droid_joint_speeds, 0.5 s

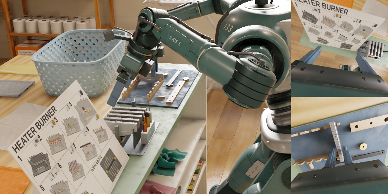R joints 87 73 -102 88 90 -75 22, 443 -463 59, 0 0 -100, -12 -99 0, 22. L joints 0 101 27 129 97 -81 40, 386 336 313, 47 -3 -88, -7 -100 -1, 110. Torso joints 379. Base. Camera 88 1441 792, 19 -90 -40, -98 -18 -5

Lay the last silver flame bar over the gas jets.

[-0.02, 0.00, 0.00, -0.01, 0.00, 0.04, 0.00, 0.80, 0.00, 0.00, 0.00, 0.00, 0.00, 0.00, 0.00, 0.00, 0.000, 0.000, 0.000, 0.000]
